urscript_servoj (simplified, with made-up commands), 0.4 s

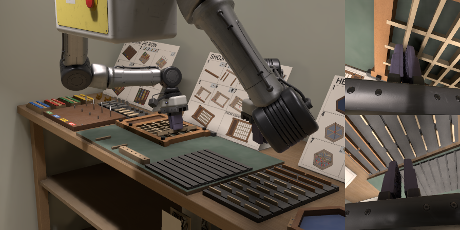R joints 7 43 -42 128 37 -99 -20, 304 -219 156, 0 1 -100, -96 26 0, 9. L joints 5 32 -22 95 46 -83 21, 397 274 51, -3 -26 -96, -2 96 -26, 4. Torso joints 624. Base. Camera -652 -1125 581, 57 78 -27, 80 -59 -1
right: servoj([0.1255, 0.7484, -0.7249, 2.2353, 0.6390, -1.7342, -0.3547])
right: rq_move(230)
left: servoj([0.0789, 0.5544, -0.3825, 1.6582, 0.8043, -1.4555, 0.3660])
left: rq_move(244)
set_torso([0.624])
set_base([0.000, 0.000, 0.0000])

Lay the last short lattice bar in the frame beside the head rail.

right: servoj([0.1276, 0.7479, -0.7243, 2.2343, 0.6399, -1.7352, -0.3555])
right: rq_move(229)
left: servoj([0.0791, 0.5510, -0.3805, 1.6498, 0.7939, -1.4246, 0.3537])
left: rq_move(255)
set_base([0.000, 0.000, -0.0002])
